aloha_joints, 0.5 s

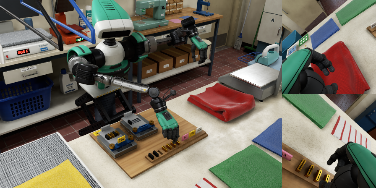R joints 116 26 -115 67 83 -54 51, 707 -152 80, 0 1 -100, 100 -8 0, 23, tips 15 20 124, 15 74 126, 6 43 74, -10 40 66, -22 39 60. L joints 107 73 -62 113 82 -93 37, 481 304 264, 1 0 -100, -100 0 -1, 24, tips 15 -28 124, 24 -66 125, 7 -66 125, -10 -40 66, -22 -39 60. Torso joints 213. Base. Camera 1347 -924 870, -64 59 -49, 67 74 2
[1.874, 1.278, -1.075, 1.967, 1.437, -1.626, 0.649, 0.25, 0.015, -0.028, 0.124, 0.024, -0.066, 0.125, 0.007, -0.066, 0.125, -0.010, -0.040, 0.066, -0.022, -0.039, 0.060, 2.032, 0.462, -2.004, 1.172, 1.447, -0.951, 0.898, 0.24, 0.015, 0.020, 0.124, 0.015, 0.074, 0.126, 0.006, 0.043, 0.074, -0.010, 0.040, 0.066, -0.022, 0.039, 0.060, 0.213, 0.000, 0.000, 0.000]

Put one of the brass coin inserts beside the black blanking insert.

[1.874, 1.278, -1.075, 1.967, 1.437, -1.626, 0.649, 0.25, 0.015, -0.027, 0.124, 0.024, -0.067, 0.125, 0.007, -0.066, 0.125, -0.010, -0.040, 0.066, -0.021, -0.039, 0.060, 2.013, 0.455, -2.007, 1.164, 1.436, -0.937, 0.906, 0.25, 0.015, 0.021, 0.124, 0.015, 0.073, 0.126, 0.006, 0.043, 0.074, -0.010, 0.040, 0.066, -0.021, 0.039, 0.060, 0.213, 0.000, 0.000, 0.000]
